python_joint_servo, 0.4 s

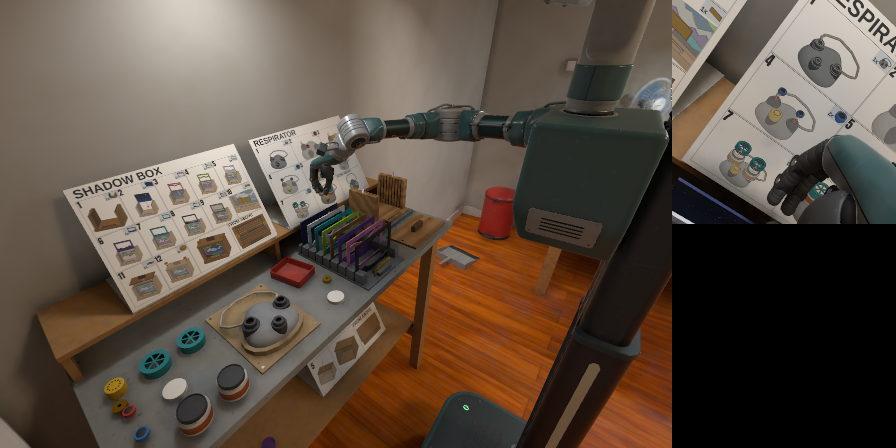R joints 83 21 -83 87 -134 79 -109, 650 27 1046, 5 1 -100, 100 -5 5, 12, tips 15 33 125, 24 60 125, 7 60 125, -10 40 66, -21 39 60. Torso joints 754. Base. Camera 24 702 1447, 56 -66 -50, -77 -63 -4
arm.servo_j([1.452, 0.358, -1.455, 1.519, -2.339, 1.387, -1.894])
arm.gripper.move(0.012)
arm.move_thumb(0.015, 0.033, 0.125)
arm.move_index(0.024, 0.060, 0.125)
arm.move_middle(0.007, 0.060, 0.125)
arm.move_ring(-0.010, 0.040, 0.066)
arm.move_little(-0.021, 0.039, 0.060)
torso.move(0.754)
base.move(0.000, 0.000, 0.000)

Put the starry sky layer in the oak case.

arm.servo_j([1.394, 0.332, -1.496, 1.445, -2.394, 1.298, -1.898])
arm.gripper.move(0.011)
arm.move_thumb(0.015, 0.034, 0.125)
arm.move_index(0.024, 0.061, 0.125)
arm.move_ring(-0.010, 0.041, 0.066)
